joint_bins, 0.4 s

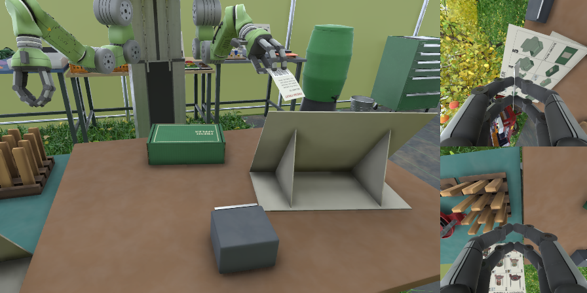R joints 43 -15 90 57 72 -149 -54, 446 -477 210, 33 -7 -94, 21 98 0, 0, tips 18 -7 146, 18 6 146, -18 7 146, -18 -6 146. L joints -7 -15 96 44 7 -77 35, 696 175 324, 87 11 -47, -47 -6 -88, 0, tips 19 7 146, 18 -5 146, -18 -6 146, -18 6 146. Torso joints 642. Base. Camera 1382 -318 486, -81 38 -45, 41 91 3

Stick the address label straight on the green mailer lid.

127 130 127 127 127 129 128 0 128 128 128 128 128 128 128 128 128 128 128 128 128 130 127 126 128 128 128 0 128 128 128 128 128 128 128 128 128 128 128 128 128 99 139 169
